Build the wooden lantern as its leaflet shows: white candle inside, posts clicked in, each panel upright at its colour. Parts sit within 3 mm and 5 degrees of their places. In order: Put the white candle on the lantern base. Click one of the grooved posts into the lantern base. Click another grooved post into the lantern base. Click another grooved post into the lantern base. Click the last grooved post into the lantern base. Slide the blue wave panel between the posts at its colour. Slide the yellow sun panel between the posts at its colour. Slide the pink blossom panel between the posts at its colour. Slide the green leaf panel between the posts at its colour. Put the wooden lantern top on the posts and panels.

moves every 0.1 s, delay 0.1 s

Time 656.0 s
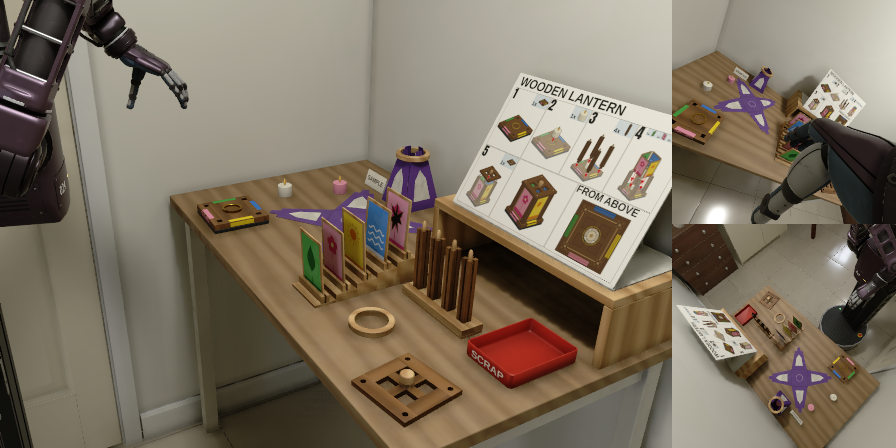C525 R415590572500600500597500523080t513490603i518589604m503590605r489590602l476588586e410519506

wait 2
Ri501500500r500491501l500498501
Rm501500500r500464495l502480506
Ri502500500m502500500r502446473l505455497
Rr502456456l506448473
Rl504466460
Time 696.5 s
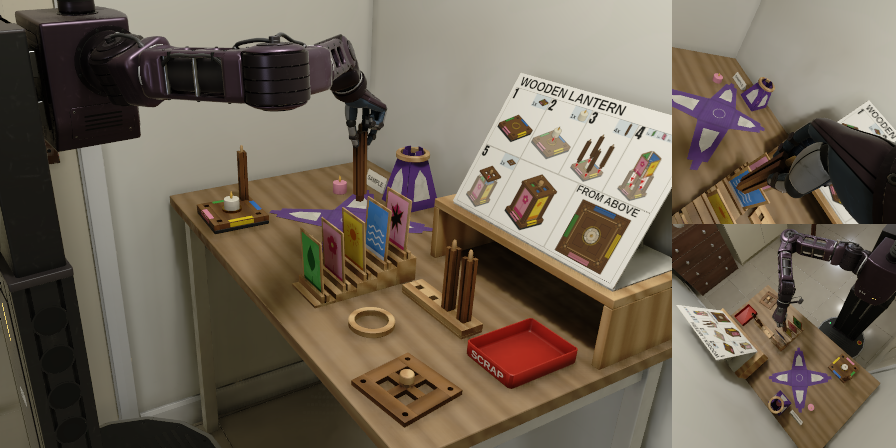C525 R511606568501600500561500579014t513524605i520551606m505551605r491534551l483532545e482555484

R459513536501485501500
R458513536501485501500e514497526
R459512536500485500500e515497531
R459512536500485500500e515499533
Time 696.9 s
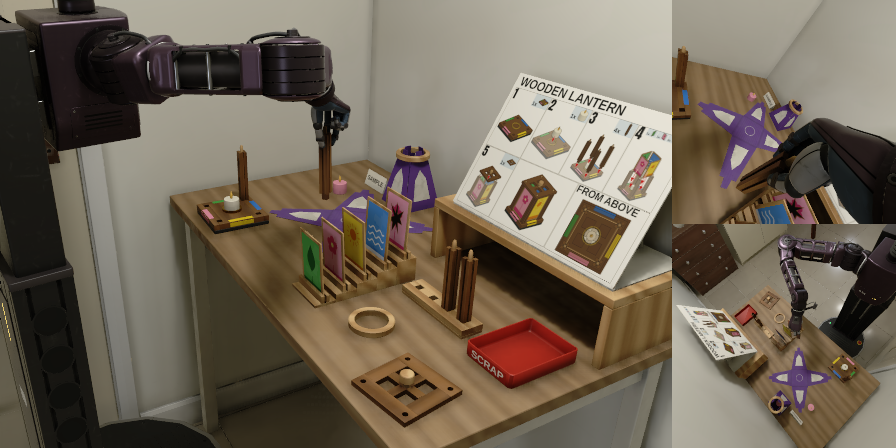C525 R495611580501600500545499589014t513524605i520551606m505551605r491534551l483532545e486554491

R458513537500485501500e515501536
R459512536501485501500e513502538
R458512536501485500500e511504544
R459512535500486500500
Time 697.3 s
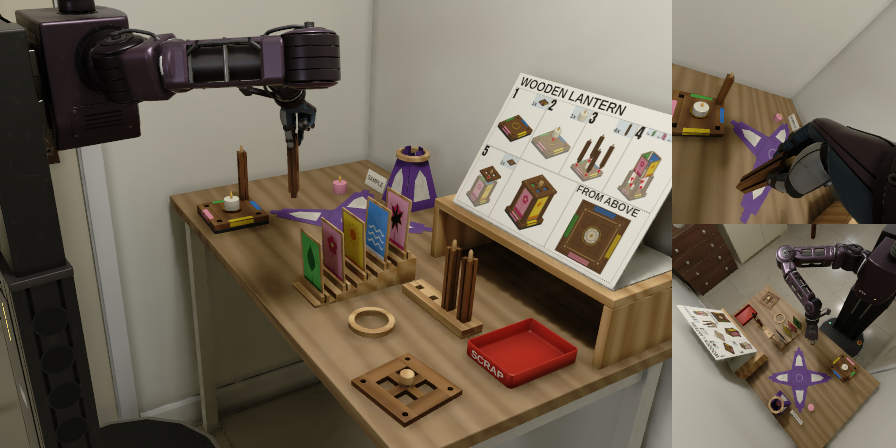C525 R476617596501600500522499597014t513524605i520551606m505551605r491534551l483532545e493555512

R458512536500485500500
R459512536501485500500
R459513535501485500500
R460512535500486500500
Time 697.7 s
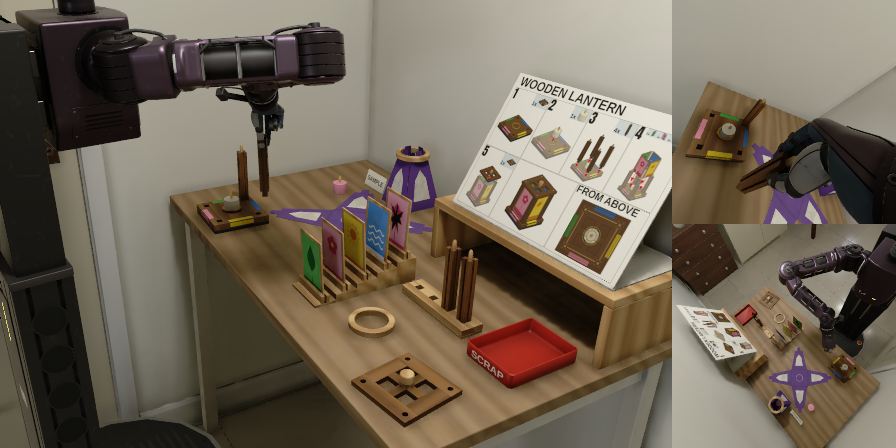C525 R458622610501600501501499600014t513524605i520551606m505551605r491534551l483532545e494559533

R459512535500486500500e493508550
R459513535501485500500e489507550
R460515535501485500500e486510548
R461515534500486500500
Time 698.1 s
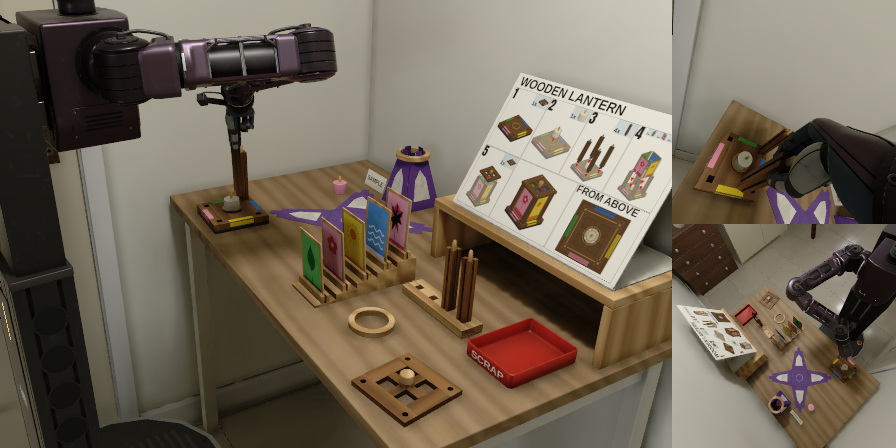C525 R443627623500600501482499598014t513524605i520551606m505551605r491534551l483532545e490561549

R461518533500486500500
R463518532501486500500
R469519527501488500500
R476518520501490500500
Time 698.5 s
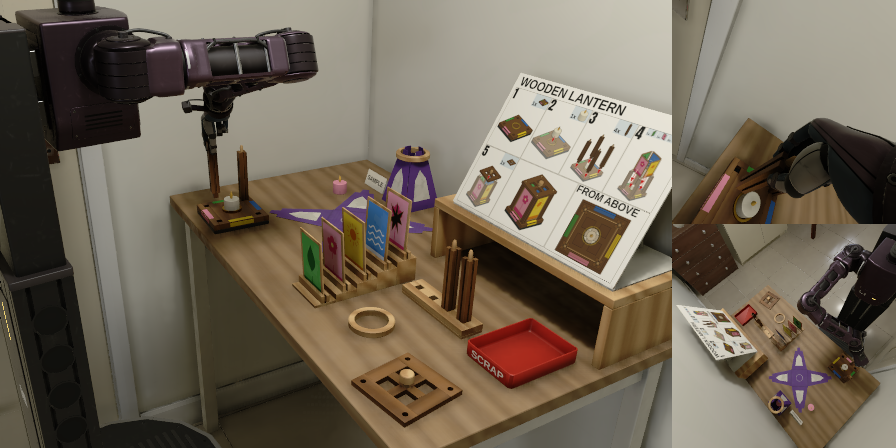C525 R427634636500600501463499593014t513524605i520551606m505551605r491534551l483532545e481566567

R485516513501493500500
R492513507500495500500
R497508502
hold
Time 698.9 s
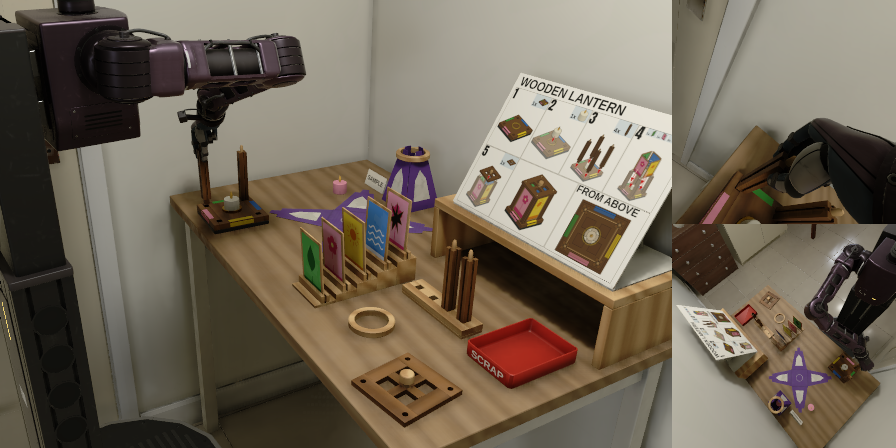C525 R421641641500600501454499589014t513524605i520551606m505551605r491534551l483532545e475570575

hold
hold
R499500500
hold
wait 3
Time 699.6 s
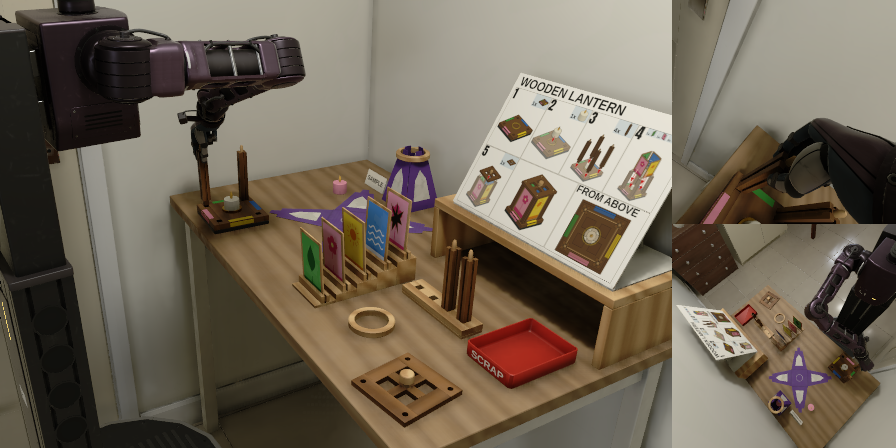C525 R421641640500600501454499589014t513524605i520551606m505551605r491534551l483532545e475570575

hold
R499500499
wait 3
R500498501500501501500
R501496501500502501500
R501496501499502501500
R500498501499502501500
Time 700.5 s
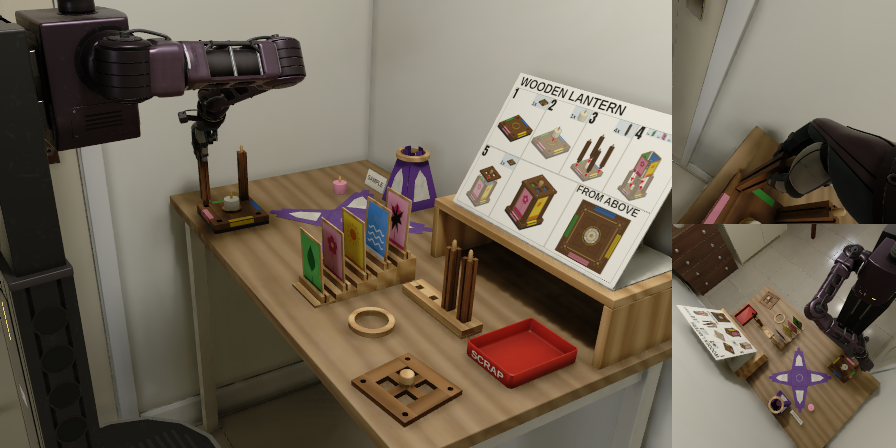C525 R422641641499600501455499589014t513524605i520551606m505551605r491534551l483532545e475570575

R500500501
R499500501500501500500
R499500500
hold
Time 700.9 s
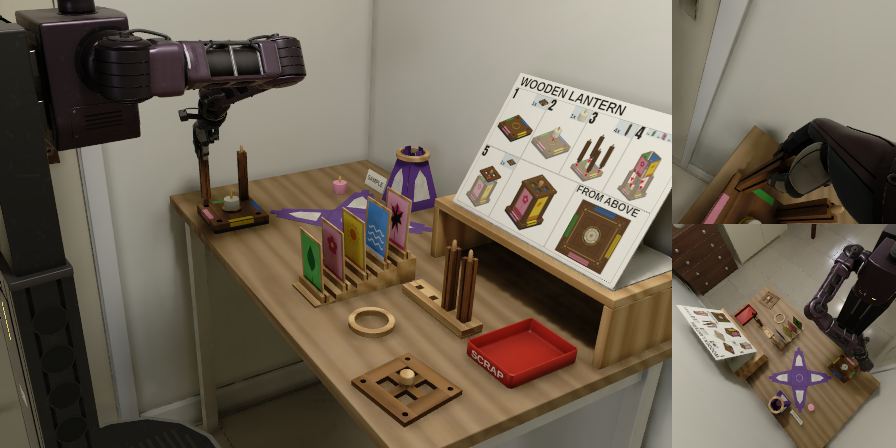C525 R422640641498600500457499590014t513524605i520551606m505551605r491534551l483532545e475570575

hold
R499500500
hold
R498502500
R498504500
R499505500
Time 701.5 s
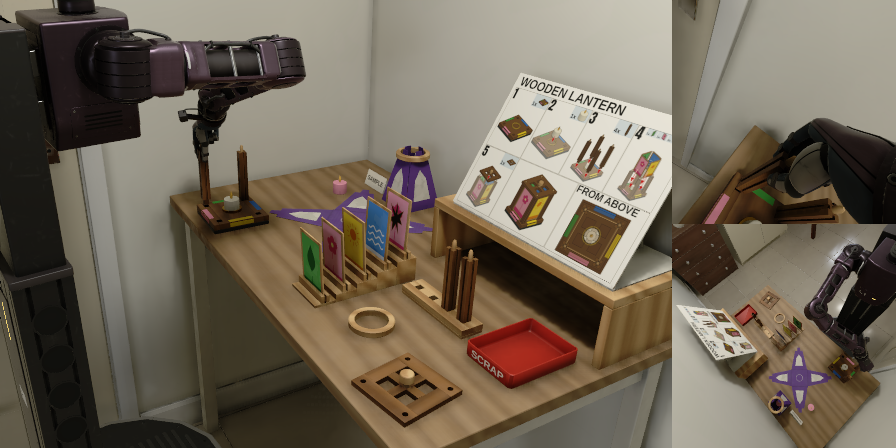C525 R422641641498600500457499590014t513524605i520551606m505551605r491534551l483532545e475570575

R499505500
R499505500
R499505500
R499505500
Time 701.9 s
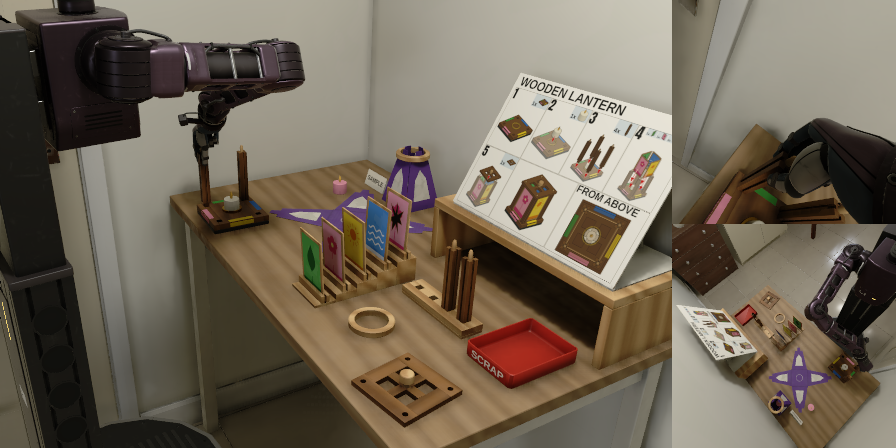C525 R422643641498600500457499590014t513524605i520551606m505551605r491534551l483532545e475572575

R499505500
hold
R500501500
hold
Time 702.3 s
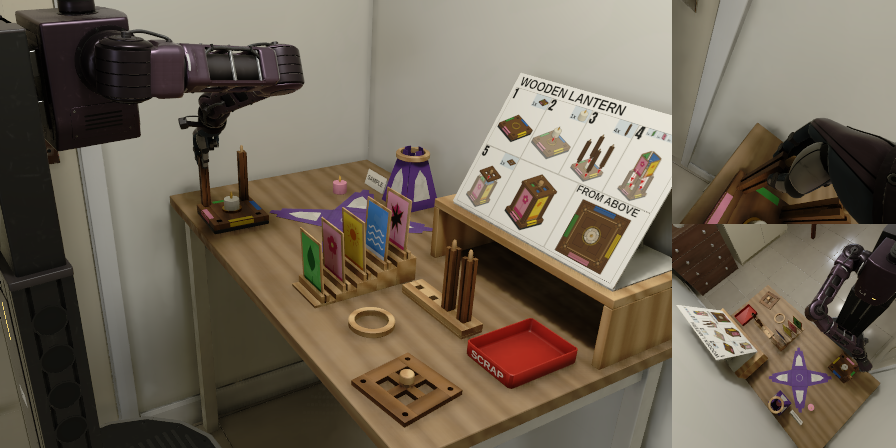C525 R422645641498600500457499590014t513524605i520551606m505551605r491534551l483532545e474574575

hold
hold
R499512500499500499500
R499525500498500498500e494524501
R499532500497500497500e492533499
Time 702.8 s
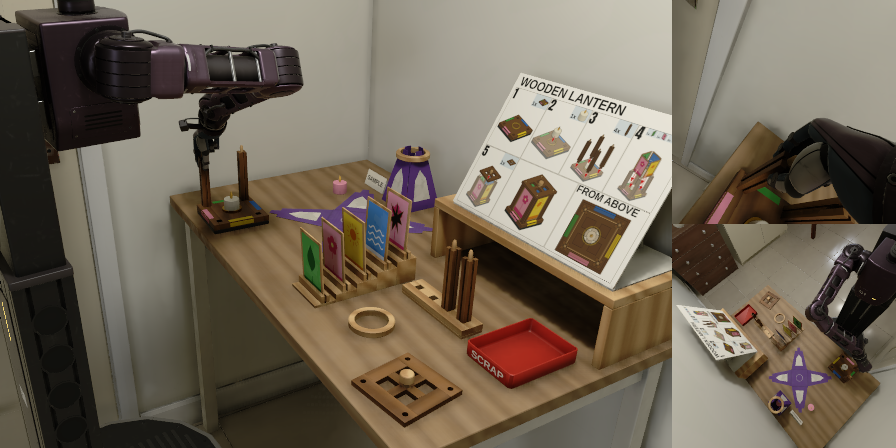C525 R422649641499600499457500590014t513524605i520550606m505551605r491534551l483532545e473577576

R499534500497500497500e491536497
R499530500e492531496
R500523499e494523496
R500518499l499500500e496515497
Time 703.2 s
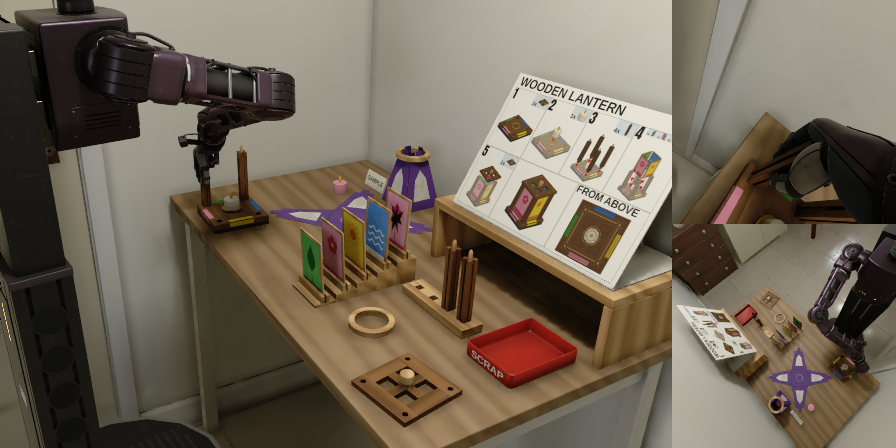C525 R422657641502600497457503590014t512523605i519550606m505550604r491534551l483532545e471586575

R501519499498501500500e496512498
Rt502512497
hold
R501511499l501500500
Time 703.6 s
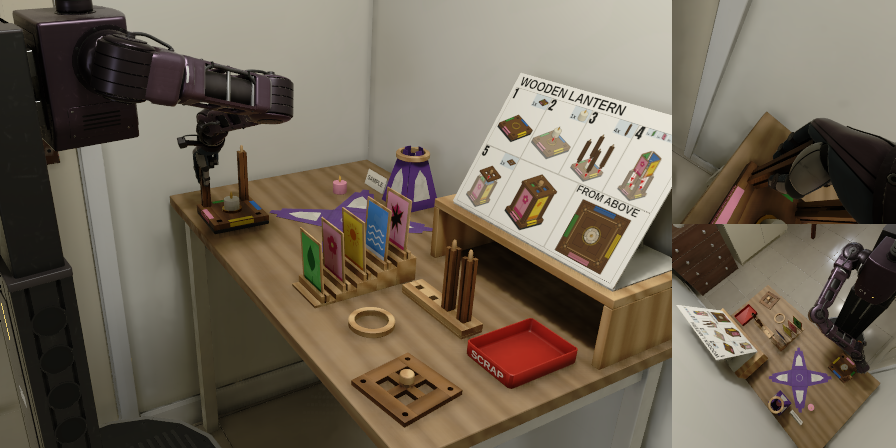C525 R421657641502600498457503590014t511523605i519550605m505550604r491534551l482532545e471588574

R502505499
R501499499
R501495499
R501494499
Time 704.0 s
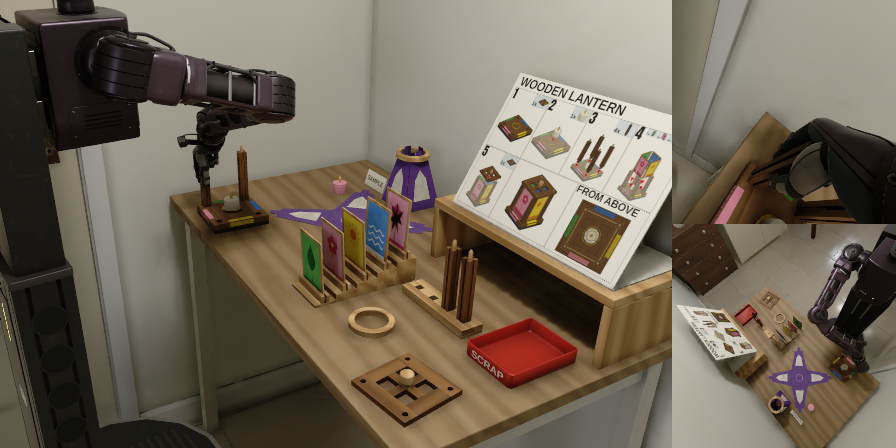C525 R421656641502600497457504590015t512523605i520550606m505551605r491534551l482532546e471587574

hold
hold
hold
R500498500t501506499i499495499m500496499
R500497500t500499500i500499500m500499500
